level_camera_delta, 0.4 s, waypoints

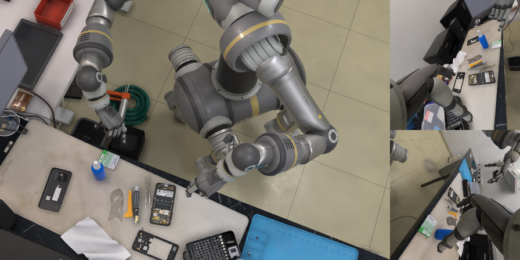R -165 1670 673, -21 91 -37, 87 0 -49, 61, tips 13 -11 103, 13 89 104, 5 37 62, -9 34 56, -18 32 50. L 120 1584 483, 0 100 0, 91 0 40, 81, tips 13 11 103, 20 -89 104, 5 -89 105, -9 -34 56, -18 -32 50. Camera 1802, 5 92 38, 100 -6 0

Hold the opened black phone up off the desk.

R498523493500496500490t500506502i500493502m500500500r500500500l500500500 L457534513500517500482t500487501i500516501m500513500r500500500l500500500
